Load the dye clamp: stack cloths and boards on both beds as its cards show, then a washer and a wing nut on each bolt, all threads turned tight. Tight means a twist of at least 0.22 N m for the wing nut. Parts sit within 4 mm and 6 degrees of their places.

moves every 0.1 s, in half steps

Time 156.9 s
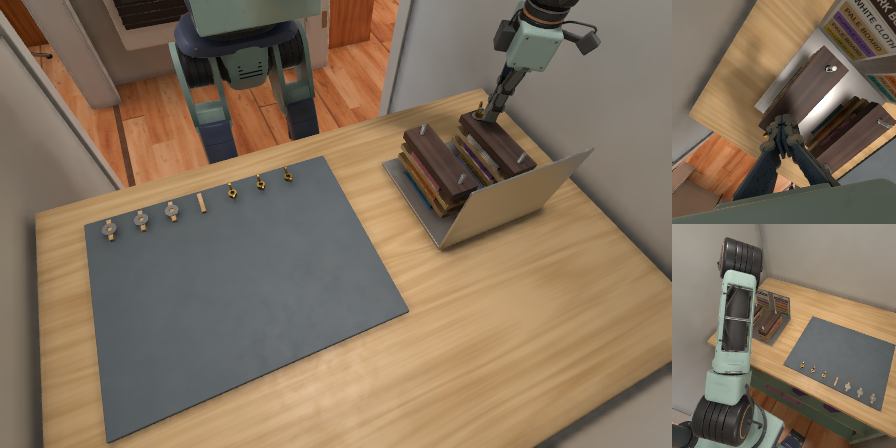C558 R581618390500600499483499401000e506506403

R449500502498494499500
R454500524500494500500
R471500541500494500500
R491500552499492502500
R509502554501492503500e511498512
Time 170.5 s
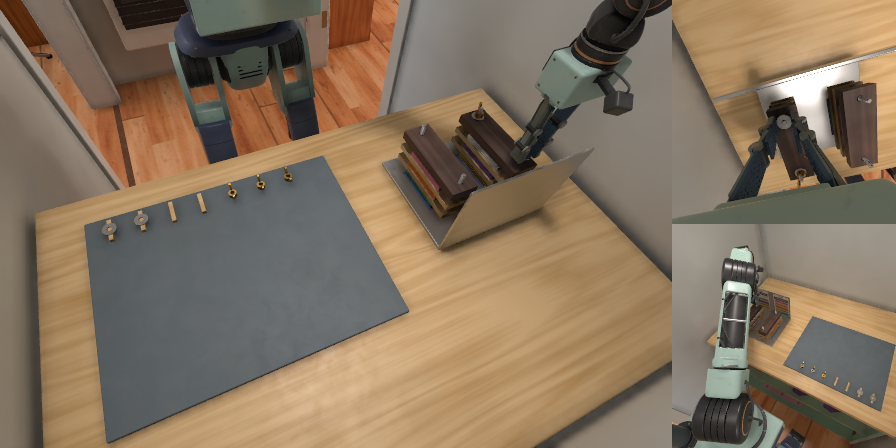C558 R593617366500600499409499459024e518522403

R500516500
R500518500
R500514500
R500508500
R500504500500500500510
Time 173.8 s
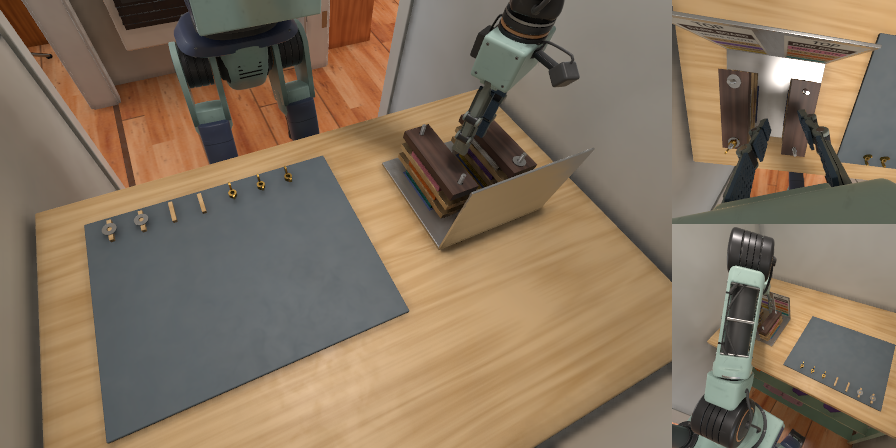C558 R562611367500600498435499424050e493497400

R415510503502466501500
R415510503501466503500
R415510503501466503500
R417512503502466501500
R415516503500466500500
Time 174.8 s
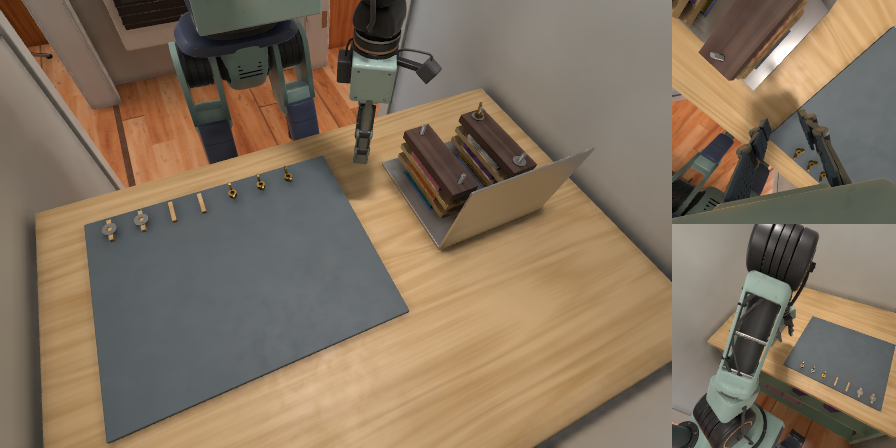C558 R515620369500600499496499400050e464486400

R417524503499466502500e449498495
R417526503500466500500e447502495
R415526503500466500500
R417526503499466502500
R423528502501468503500
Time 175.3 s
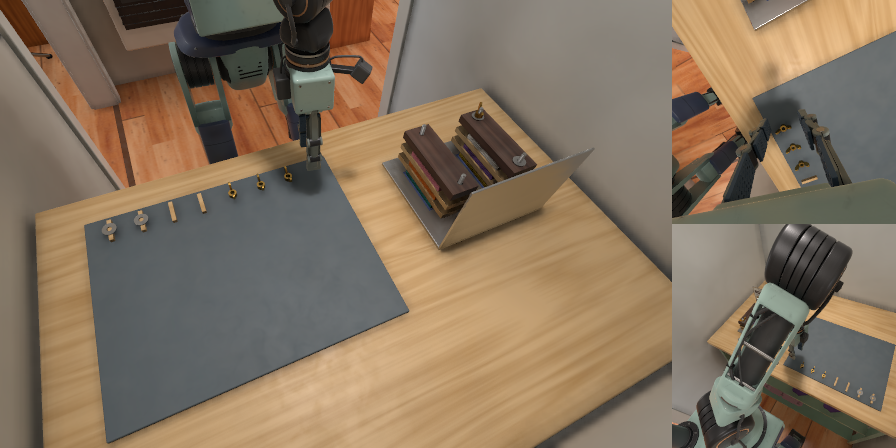C558 R491627370500600499529499404050e451485399

R442530502502478501500
R466528501500486500500
R483516501
hold
hold
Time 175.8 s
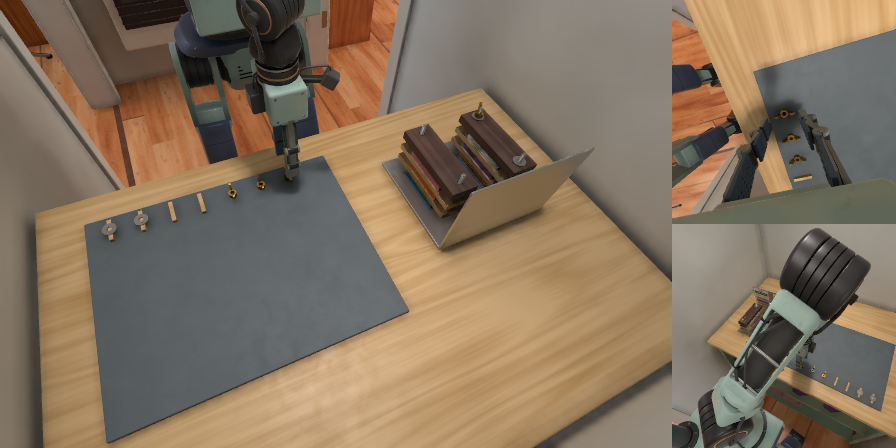C558 R482633371500600499541500409050e446488397

hold
R500512500
R500526500
R501536498500502500500
R501538498
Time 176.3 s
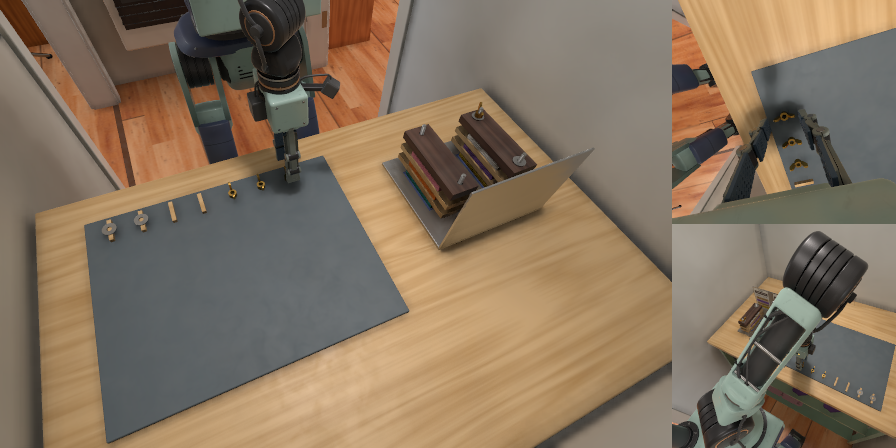C558 R482638371499600500540500408050e449490394

R500532500
R500522500
hold
hold
hold
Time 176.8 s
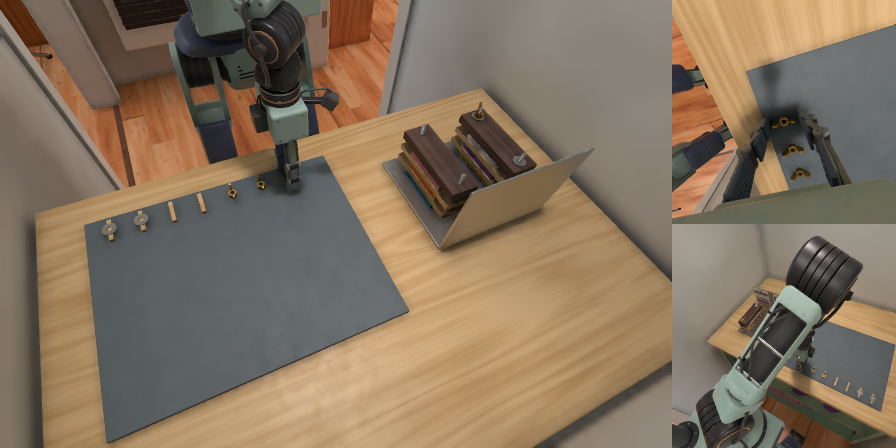C558 R482643371500600499540500408050e452493391

R500500500500500500476
hold
hold
hold
hold
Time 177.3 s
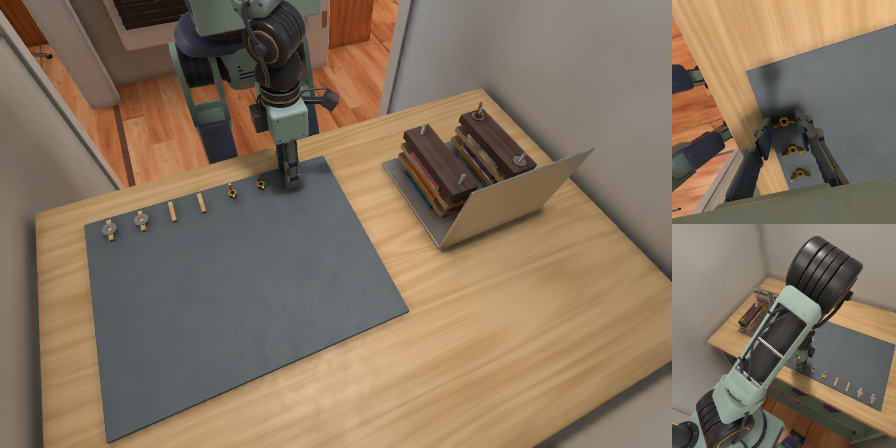C558 R482643371500600499540500408039e452493391

hold
R500490500
R500472500
R503448499
R511424499500502500500
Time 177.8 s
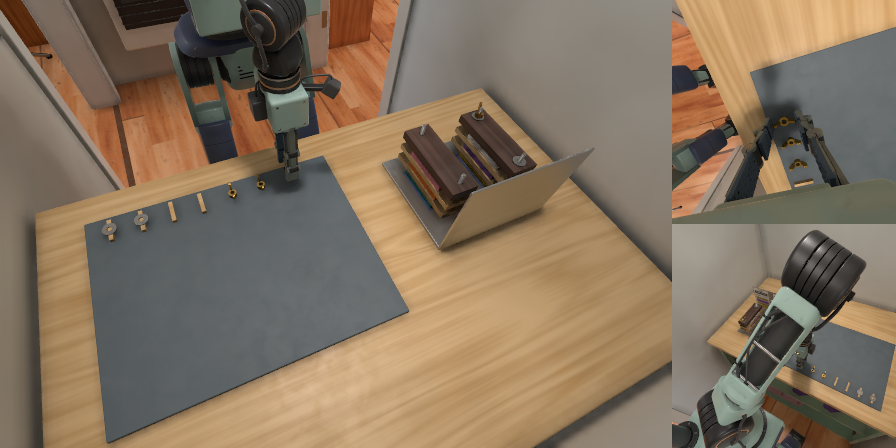C558 R483634370499600499539499408038e449490395

R532418500500506500500
R559426501502512501500
R581444498502516501500
R594460496502520501500
R602468497500520500500e546506490
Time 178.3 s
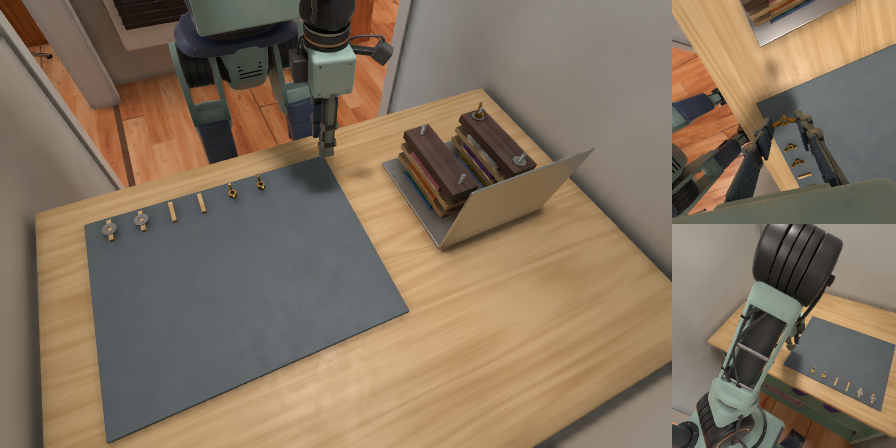C558 R502618370498600500526500403038e453483403

R602472497500520500500
R602472497499520497500
R600472498499520497500
R600470498501520498500
R601472496501520498500
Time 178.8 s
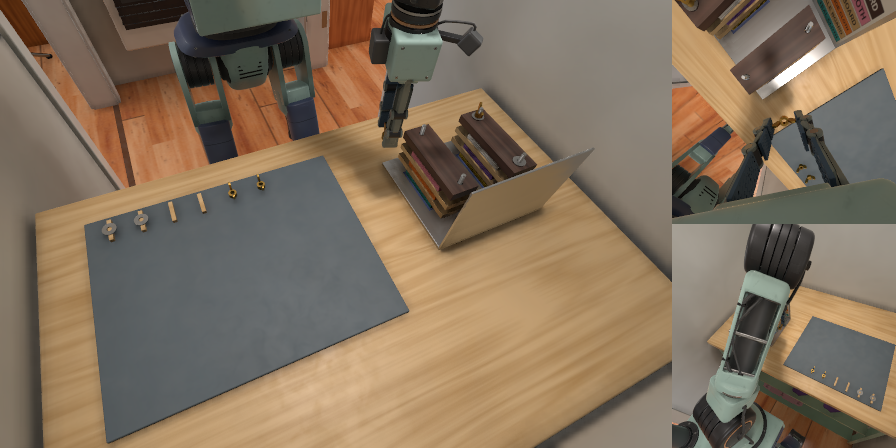C558 R530609369499600500507500400038e467486400

R601478496500520500500
R602480497498522499500
R604482497499522497500
R604484497499520497500e563540490
R602488497498520499500
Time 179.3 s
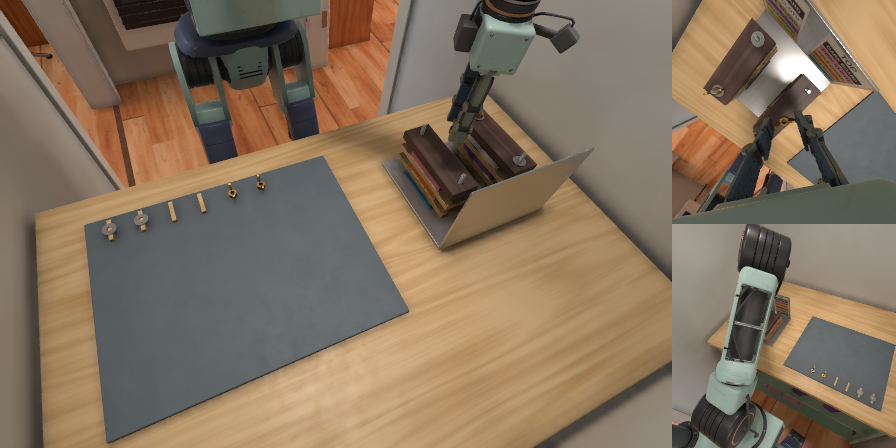C558 R559604368499600499487499401038e485495398

R602488497498520499500
R606488498499520497500
R603488495499522497500
R592490495499520497500
R573494497498514499500
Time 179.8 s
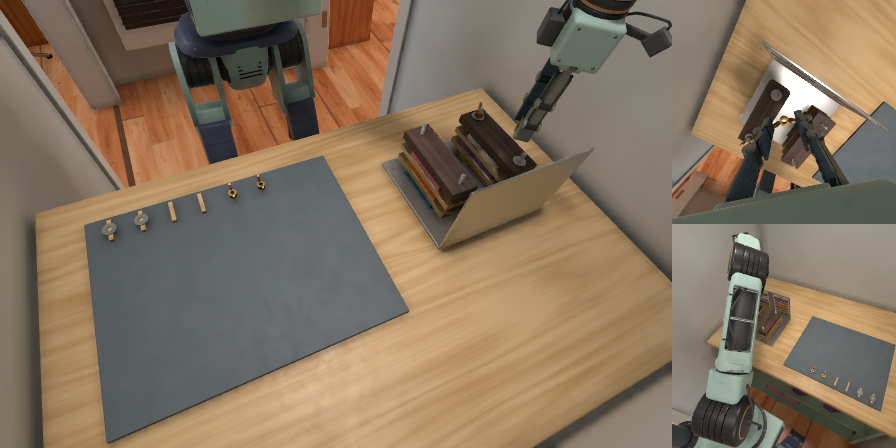C558 R586601367499600499468499405038e506510399

R554510497498510499500
R535534497499506497500
R518548498501504498500
R506548500
R502534501
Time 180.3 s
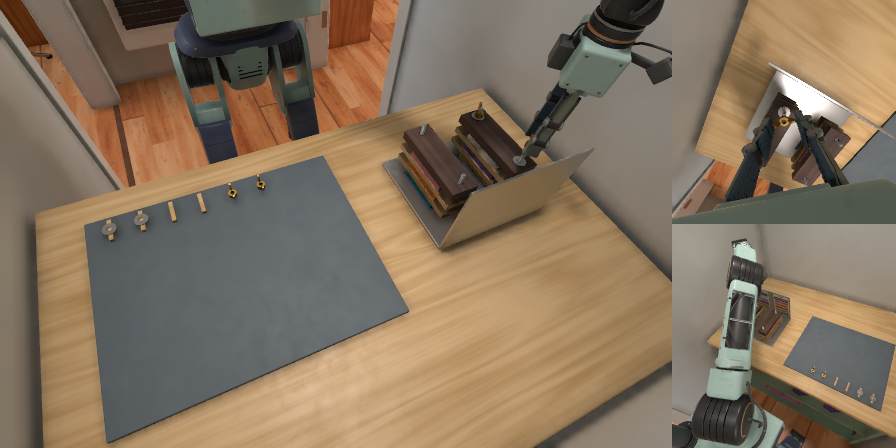C558 R593610367499600499464499407038e514521400

hold
hold
hold
hold
R501502498
R501506498
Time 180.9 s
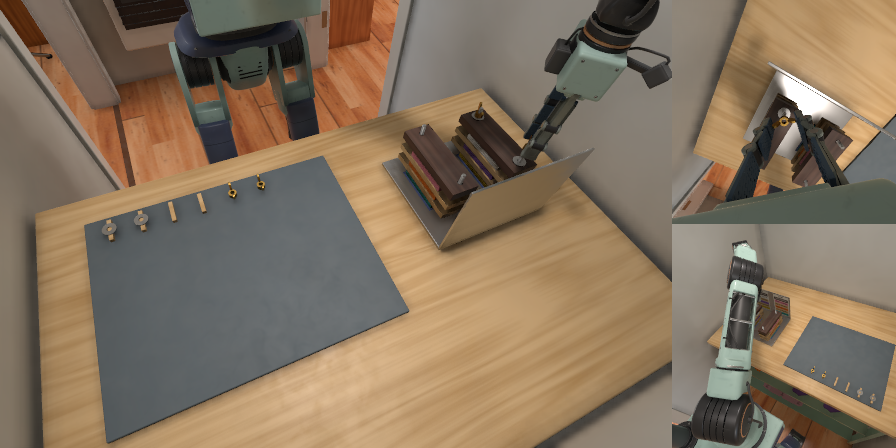C558 R593611367500600499464499407038e515521400

R502508501
R502510501
R500512500
R500512500
R500508500
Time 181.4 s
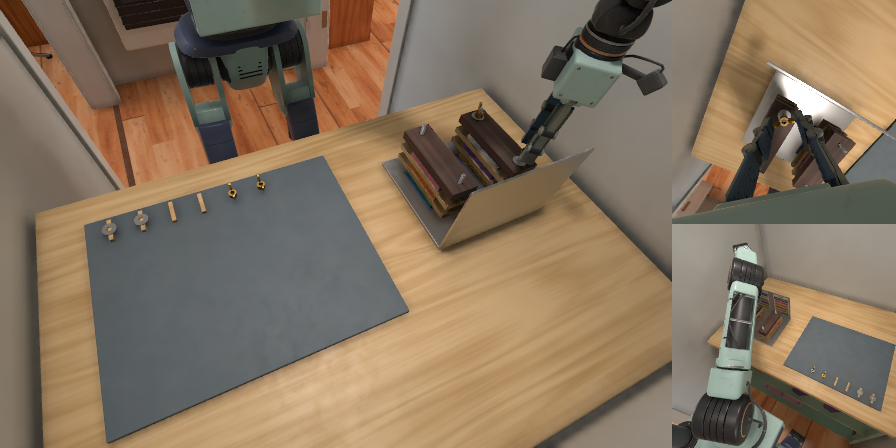C558 R593614367500600499464499407038e515523400

hold
hold
hold
R500508500
R500516500
R500516500
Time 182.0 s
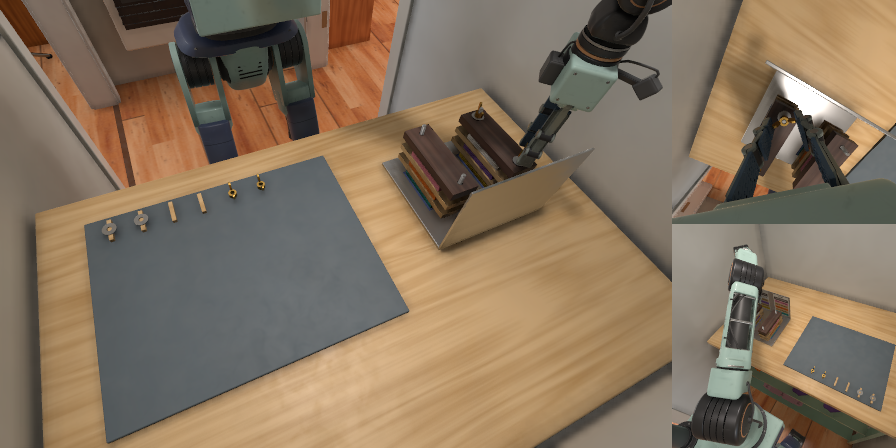C558 R593617367499600499464499407038e515524400

R500510500498506499500
R500506500498544499500
R498504499500584500500
R498504499500602500500e506496506
R500504500500606500500
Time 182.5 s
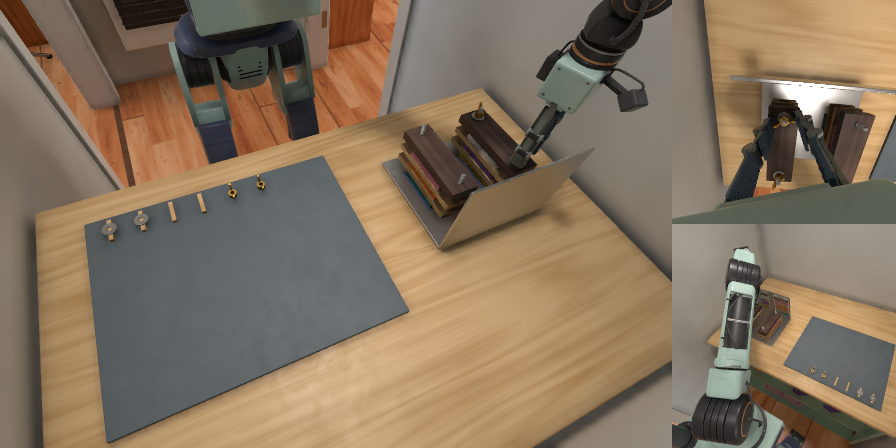C558 R593618367500600499429499430038e516523401

R500504500500606500500
R500504500500606500500
R500504500500606500500
R500502500500600500500
R500498500500562500500
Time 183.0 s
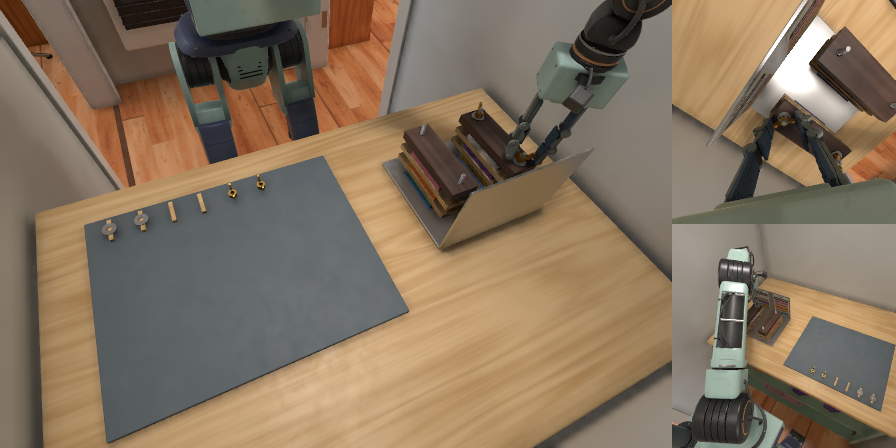C558 R593618366499600499404500529038e519522405

R500494500500522500500
hold
hold
R500496500500500500510
R498498499
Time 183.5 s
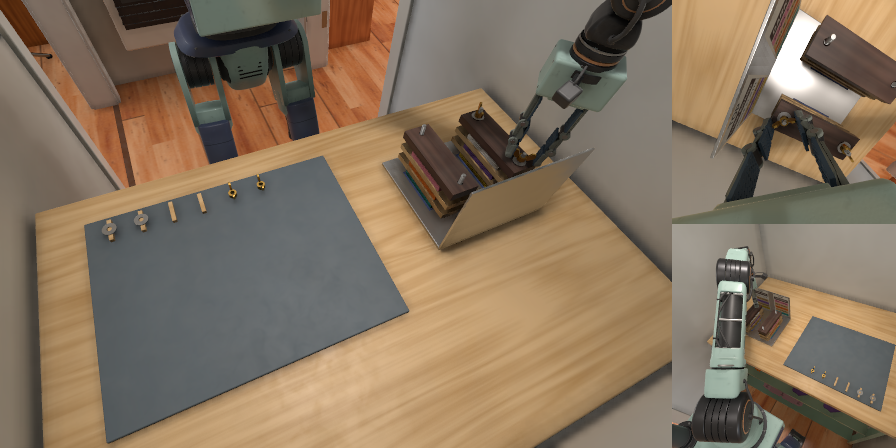C558 R593617366499600499408500538039e519521406

R495498490
R492500480
R490500473
R489500475
R494500485
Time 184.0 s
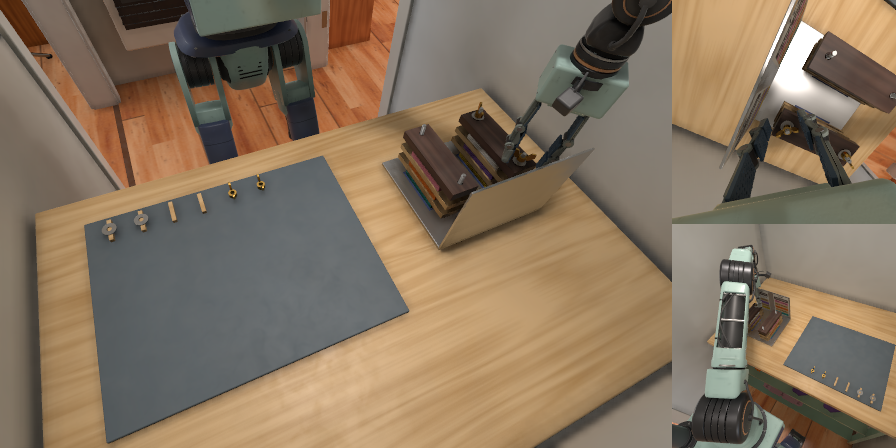C558 R591617361499600499408500538049e518522404

hold
hold
R500500500500500500460
R500500500500500500460
R500500500500500500460
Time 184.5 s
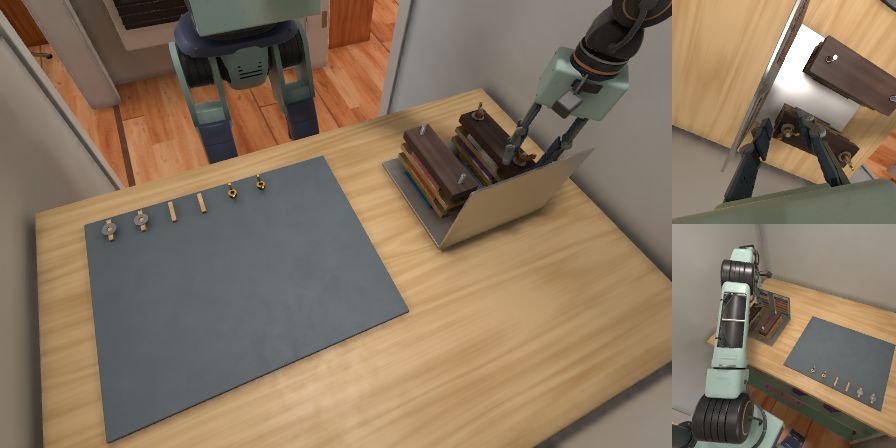C558 R591617361499600499408500538039e518523403

R499500502500500500461
hold
hold
R497500501500498500500
R483500513500486500500
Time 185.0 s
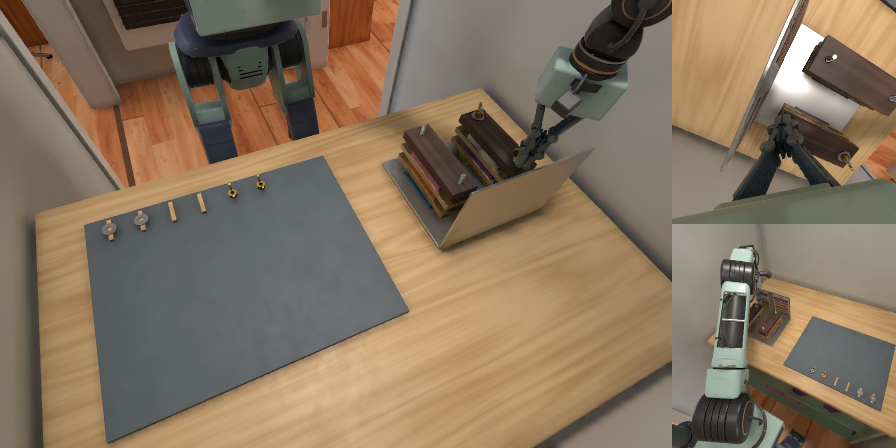C558 R590617361499600499407500538000e518522403

R470500528500472500500
R480498542500466500500
R503500547500466500500
R529502546502466501500
R545500530502466501500
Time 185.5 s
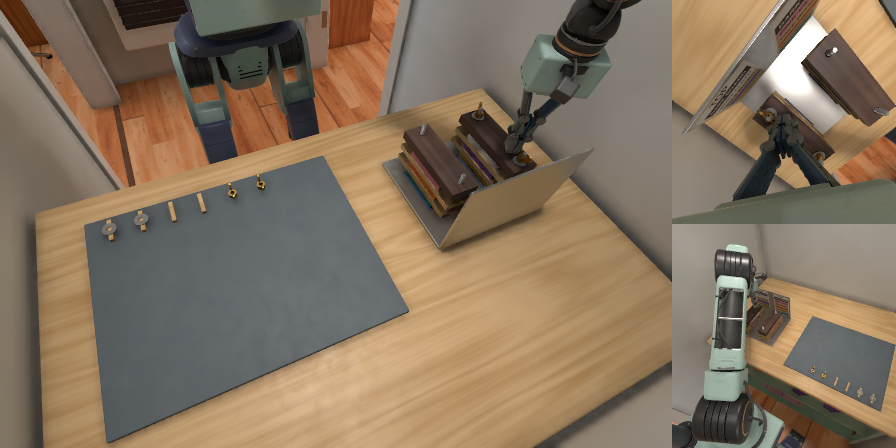C558 R588617370500600499401500512000e516514406

R552502507500466500500
R557502494501466498500
R540502469500466500500
R517502451500466500500
R493500447501468498500
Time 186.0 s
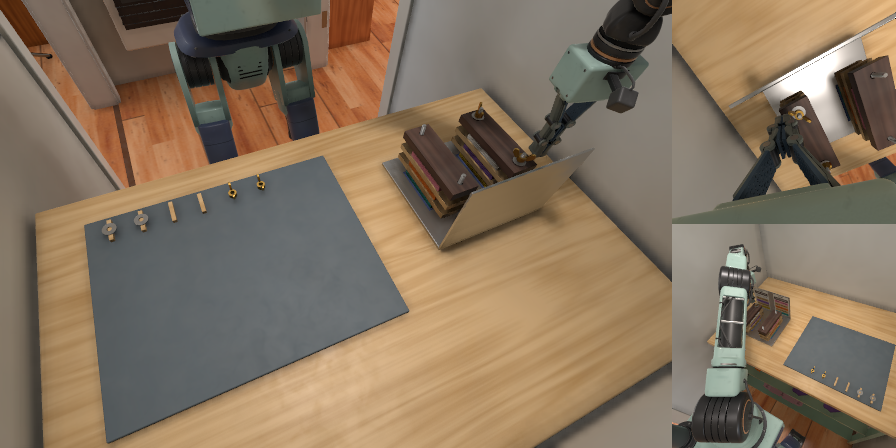C558 R600617367499600499403499476000e523530406

R471500454501468498500
R456500468498466499500
R446500484498466499500e455448470
R451500513500466500500
R464498537500466500500
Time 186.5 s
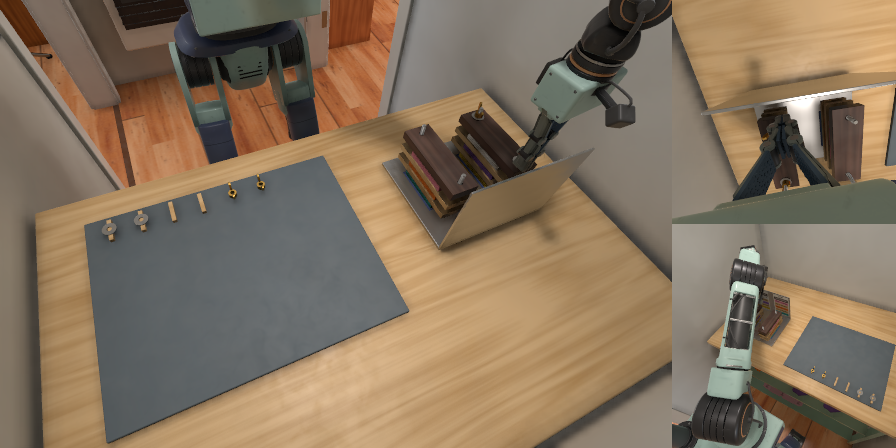C558 R589617361500600499415500447000e514521399

R485500552499466502500
R503500554501466503500
R526500547501468503500
R542500537502468501500
R551500513501466498500
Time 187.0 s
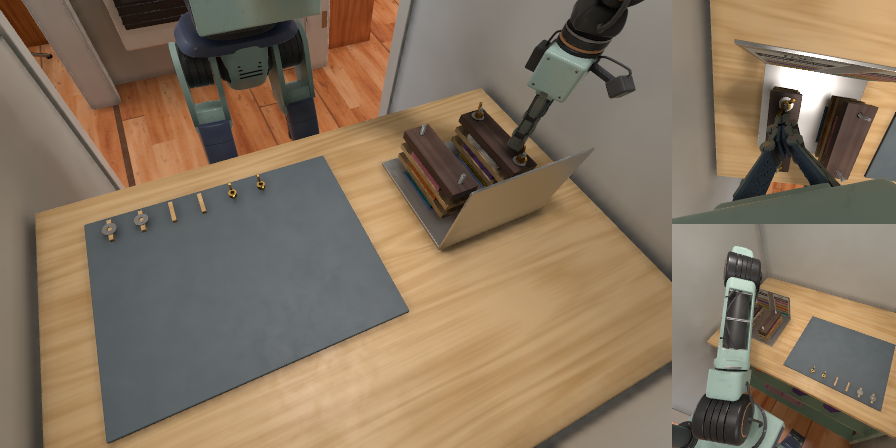C558 R590617372499600499434499425000e514518402

R547502480500466500500
R539502460500466500500
R523502451500466500500
R496502448500466500500
R477500450499468497500
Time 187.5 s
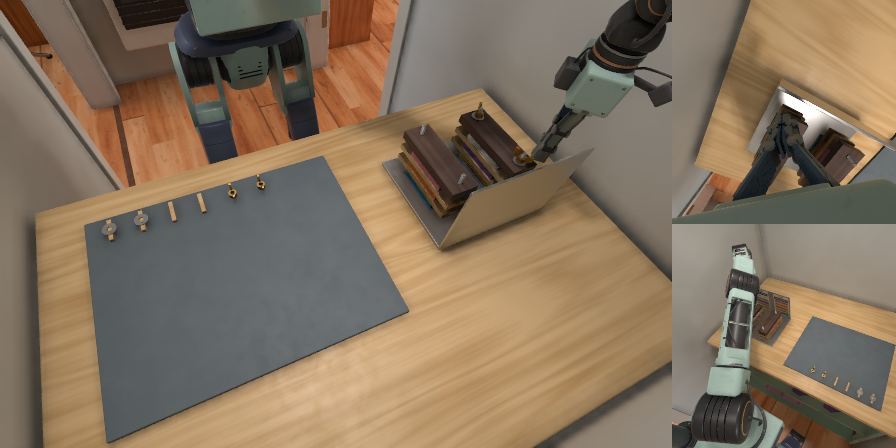C558 R599617364499600499465499406000e521533402

R458500469499468497500
R448500497500466500500
R449498519499466502500
R459500533499466502500
R481500549500466500500
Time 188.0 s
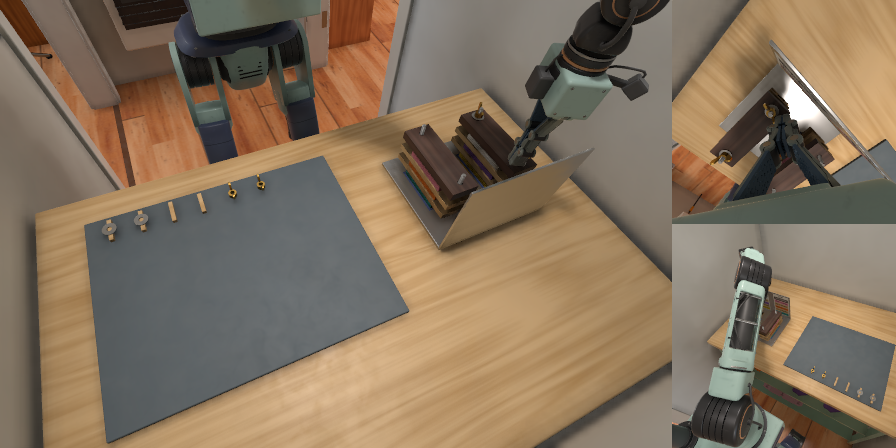C558 R587618364500600498497498400000e510520396

R500500555502466501500
R524500546502466501500e513508506
R545500524500466500500e529532508
R554502503500466500500e541550510
R554502489500466500500
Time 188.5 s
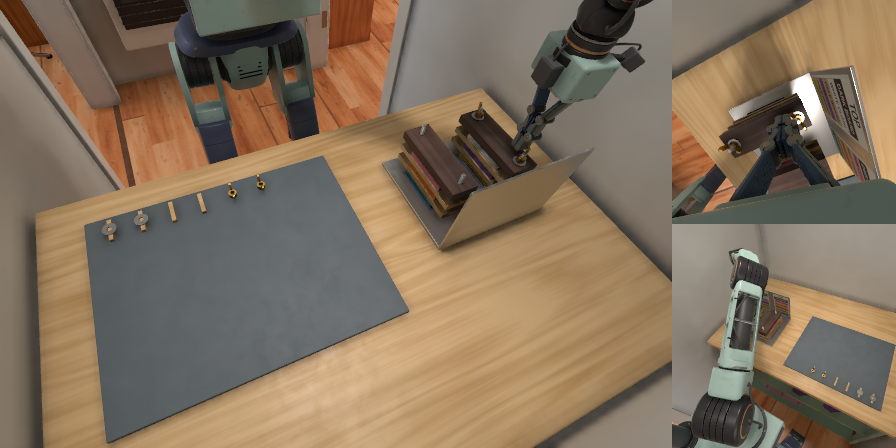C558 R594618372500600499529499404000e514523398

R539502467500468500500
R522500453500468500500
R494500449500466500500
R469502460500466500500
R453500469498468499500
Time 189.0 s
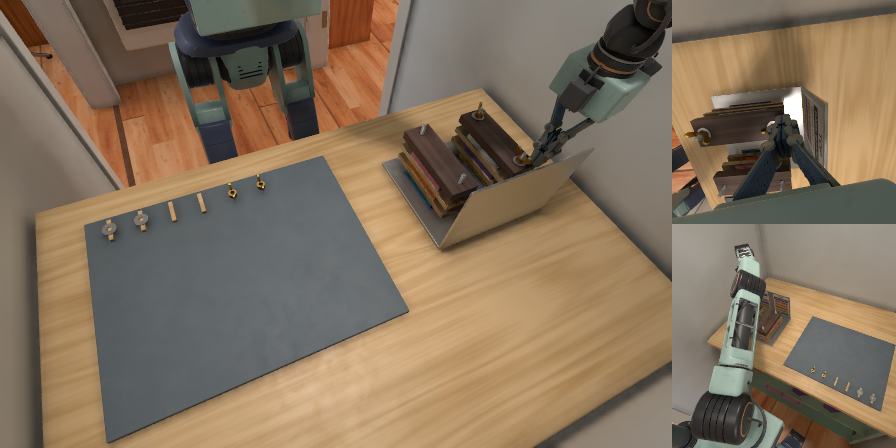C558 R597618363499600500558500418000e518534398

R446500484498466499500
R449500512500466500500
R459500535500466500500
R481500549500466500500
R511498550500466500500
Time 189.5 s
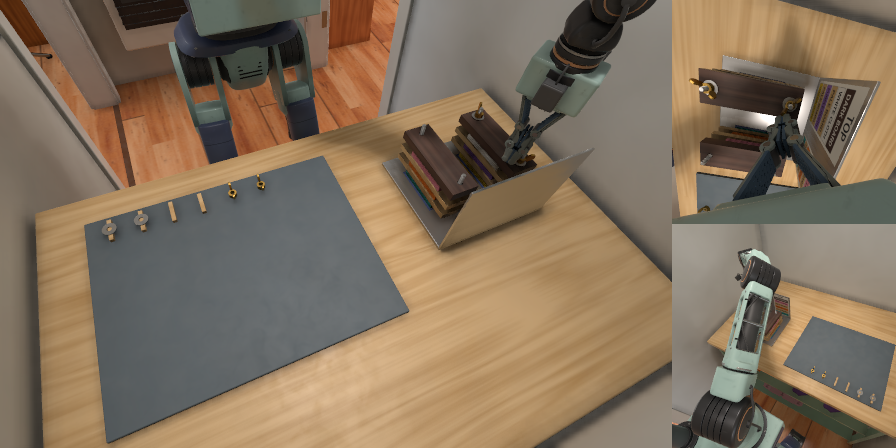C558 R586618366500600498581499441000e507521392

R531500544502466501500
R540502537502468501500
R527502520502480501500
R509500505
hold
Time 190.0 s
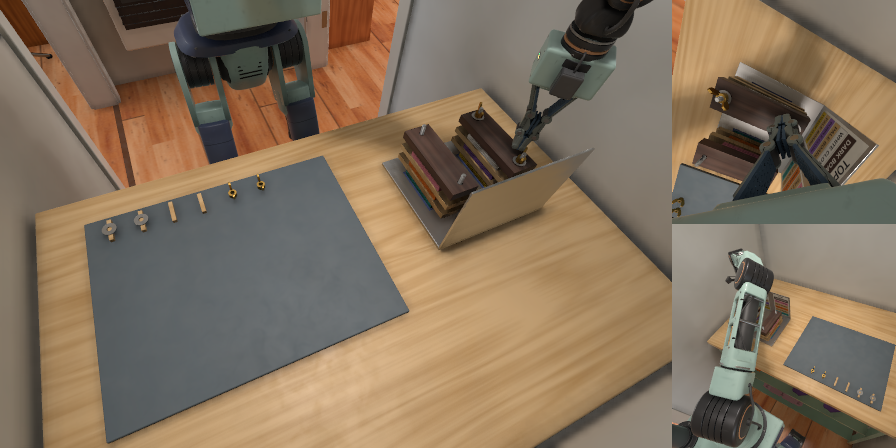C558 R592618374500600499592500460000e511524395

hold
R524500491498486499500
R544500483498472499500
R537500470500466500500
R515502455500466500500
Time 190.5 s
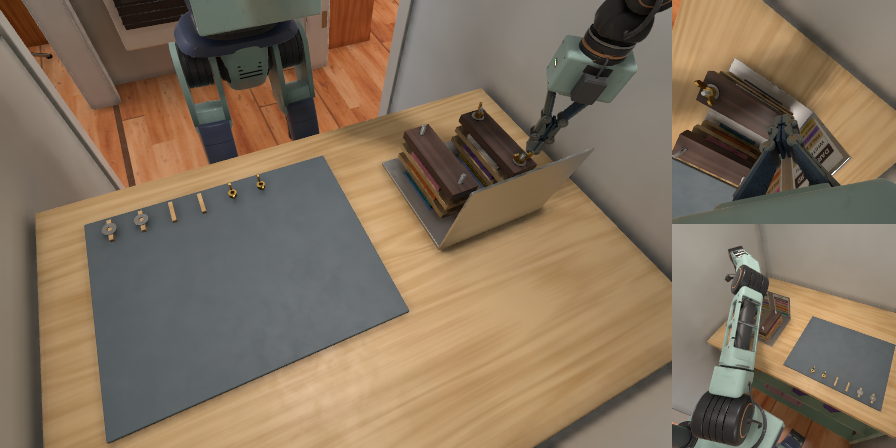C558 R598618371500600499596500473000e517532398

R495500446498466499500
R488500449498468499500
R487500470500480500500
R496500492
R498500499
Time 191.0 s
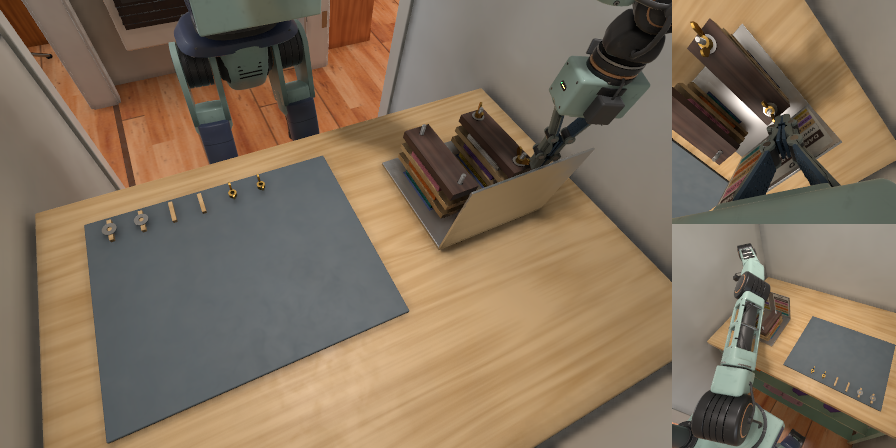C558 R597618361500600500600500498000e518537396

hold
R500500500
R504492501
R508484503
R502482507500492500500
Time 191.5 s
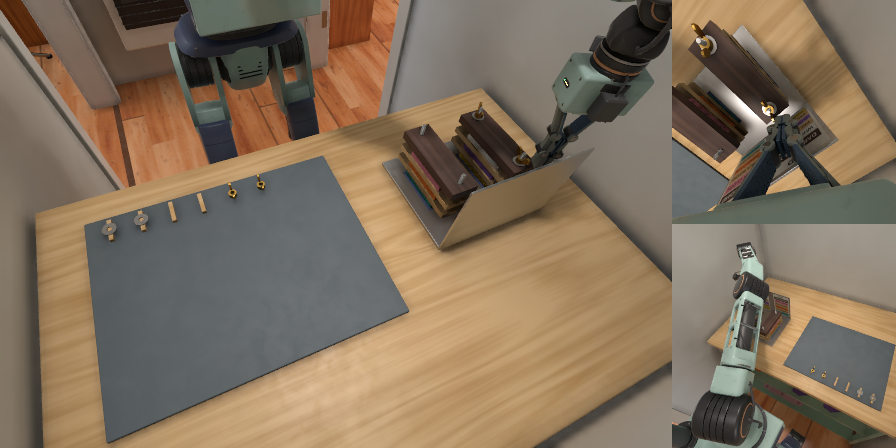C558 R598616361500600499600500498000e519537397

R494484511500484500528
R487490514500476500500
R481496519500470500500e469472479
R481502519500468500500
R483506518500472500500
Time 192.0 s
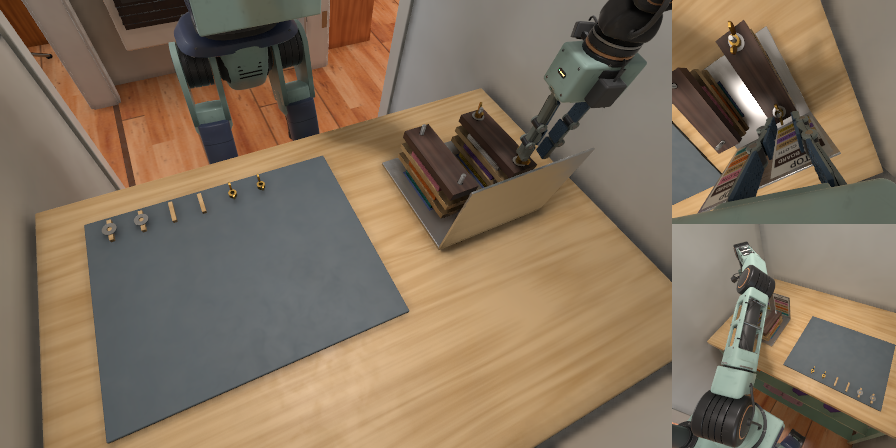C558 R594614365500600499598501521028e513530394

R490516511500482500500
R496522505
R498518499
R500506500
hold
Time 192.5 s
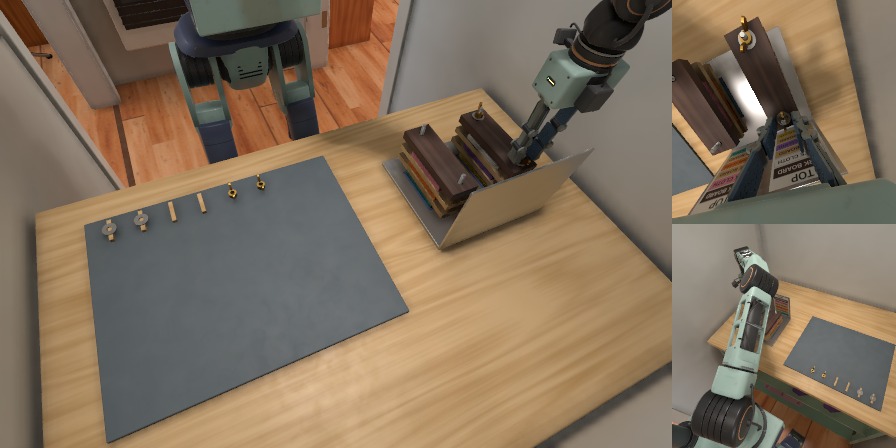C558 R593618367500600499596501529028e511530392

R500498500500500500481
hold
hold
hold
hold
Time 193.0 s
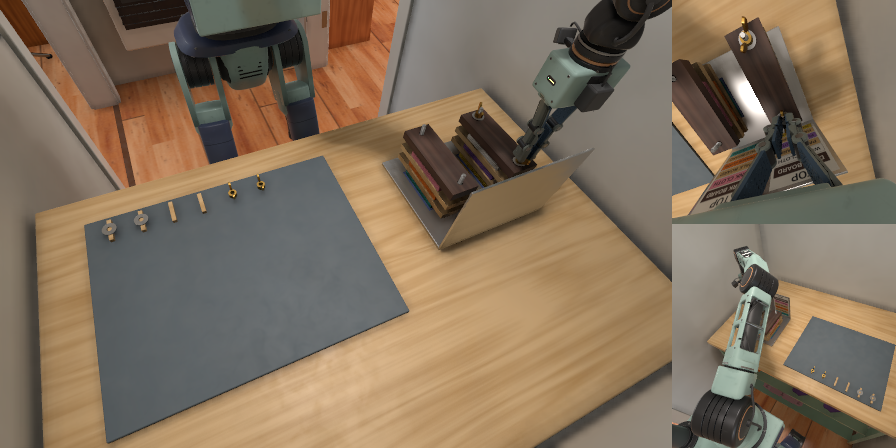C558 R593618367500600499596501529008e511530392

hold
R500500500500508500500
R500500500500546500500
R500500500500586500500
R500500500500604500500
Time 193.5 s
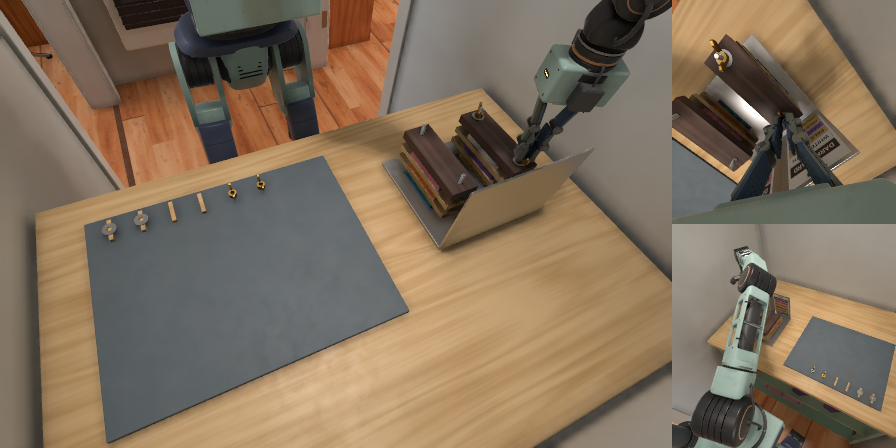C558 R593618367500600499599500485009e512529393

R500500500500598500497
R500500500500562500500
R500500500500522500500
hold
hold
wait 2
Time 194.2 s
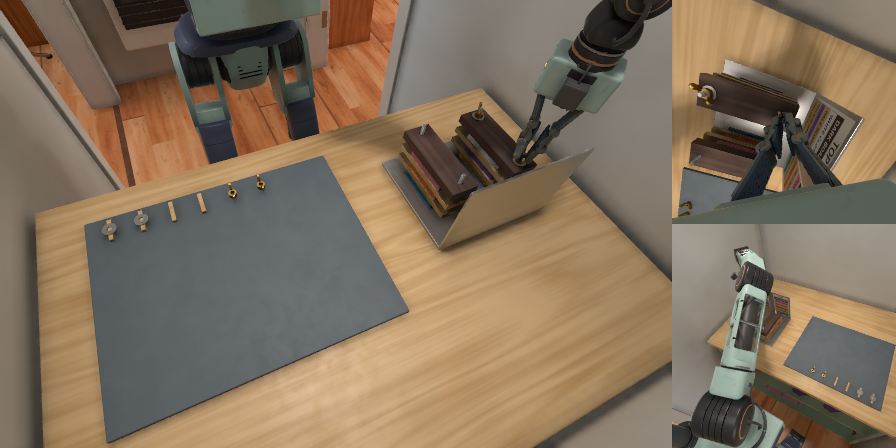C558 R593618367500600499586500450007e513527395

R502500501500546500500e500502500
R500500500500592500500
R500500500500606500500
R500500500500600500500
R500500500500562500500
